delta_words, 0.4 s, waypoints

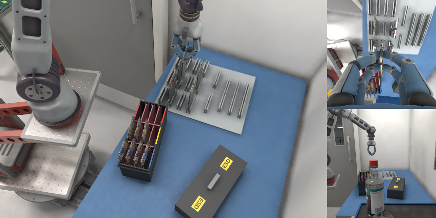R 75 635 646, -1 100 1, 96 1 -28, 0, tips 18 -8 146, 18 8 146, -18 9 146, -18 -8 146. Base. Camera 916, 0 84 54, 100 0 0

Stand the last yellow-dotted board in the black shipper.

R left 61 up 36 near 137 ccw 4 tipleft 1 close 1t500512494i500482491m500482491r500518490
